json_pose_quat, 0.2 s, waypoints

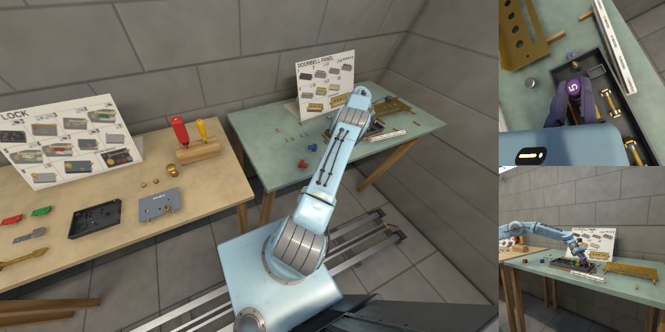R 443 -711 77, -20 -73 -65, -96 26 0, 19. Base. Camera 10 156 614, 57 -23 -79, -38 -93 0
{"arm": {"position": [0.443, -0.711, 0.077], "rotation": [0.332, 0.552, -0.722, 0.253], "gripper": 0.019}, "base": [0.000, 0.000, 0.000]}

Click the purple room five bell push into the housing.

{"arm": {"position": [0.443, -0.711, 0.072], "rotation": [0.331, 0.552, -0.722, 0.254], "gripper": 0.010}}
